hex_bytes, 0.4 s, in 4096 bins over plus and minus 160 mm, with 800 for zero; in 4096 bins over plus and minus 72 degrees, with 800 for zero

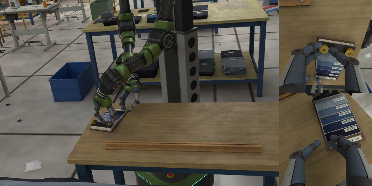R -157 781 1450, -37 76 -53, -82 -1 57, 24, tips 0 -21 145, 12 20 147, -12 20 147. L -247 765 1302, 3 100 -1, -95 3 31, 14, tips 0 15 144, 12 -17 147, -12 -16 147. Base. Camera 1670, -5 44 90, 99 12 0

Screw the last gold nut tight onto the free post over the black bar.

800800800800800800C9C8008008008008008008008008007F87FE8017FF813AB3FFF800800800800800800800800800800800800
